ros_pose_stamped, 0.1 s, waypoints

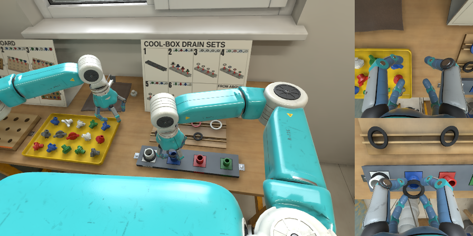R 335 -60 70, 3 -1 -100, -76 -64 -1, 40, tips 0 -27 123, 26 0 123, 0 26 122, -27 0 123. L 482 187 85, 0 0 -100, 66 -75 0, 61, tips 0 37 123, 37 0 123, 0 -38 123, -37 0 123. Base. Camera 33 -142 630, 62 11 -78, 8 -99 -8
right_pose: {position: {x: 0.3346, y: -0.0599, z: 0.0700}, orientation: {x: -0.907, y: 0.421, z: -0.013, w: 0.002}}
right_gripper: {position: 0.0397}
right_thumb: {thumb_x: 0.0000, thumb_y: -0.0270, thumb_z: 0.1229}
right_index: {index_x: 0.0264, index_y: 0.0000, index_z: 0.1226}
right_middle: {middle_x: 0.0000, middle_y: 0.0261, middle_z: 0.1221}
right_ring: {ring_x: -0.0265, ring_y: 0.0000, ring_z: 0.1225}
left_pose: {position: {x: 0.4818, y: 0.1870, z: 0.0854}, orientation: {x: 0.936, y: 0.352, z: -0.002, w: 0.001}}
left_gripper: {position: 0.0614}
left_thumb: {thumb_x: 0.0000, thumb_y: 0.0372, thumb_z: 0.1228}
left_index: {index_x: 0.0374, index_y: 0.0000, index_z: 0.1229}
left_middle: {middle_x: 0.0000, middle_y: -0.0376, middle_z: 0.1228}
left_ring: {ring_x: -0.0373, ring_y: 0.0000, ring_z: 0.1228}
base: {forward: 0.0000, left: 0.0000, turn_left: 0.000}

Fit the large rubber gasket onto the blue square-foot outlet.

right_pose: {position: {x: 0.3346, y: -0.0599, z: 0.0540}, orientation: {x: -0.907, y: 0.421, z: -0.013, w: 0.003}}
right_gripper: {position: 0.0251}
right_thumb: {thumb_x: 0.0000, thumb_y: -0.0231, thumb_z: 0.1214}
right_index: {index_x: 0.0199, index_y: 0.0000, index_z: 0.1203}
right_middle: {middle_x: 0.0000, middle_y: 0.0205, middle_z: 0.1201}
right_ring: {ring_x: -0.0200, ring_y: 0.0000, ring_z: 0.1202}
left_pose: {position: {x: 0.4809, y: 0.1858, z: 0.0851}, orientation: {x: 0.936, y: 0.352, z: 0.000, w: -0.003}}
left_gripper: {position: 0.0617}
left_thumb: {thumb_x: 0.0000, thumb_y: 0.0373, thumb_z: 0.1228}
left_index: {index_x: 0.0371, index_y: 0.0000, index_z: 0.1228}
left_middle: {middle_x: 0.0000, middle_y: -0.0371, middle_z: 0.1227}
left_ring: {ring_x: -0.0370, ring_y: 0.0000, ring_z: 0.1228}
base: {forward: 0.0001, left: 0.0000, turn_left: -0.001}
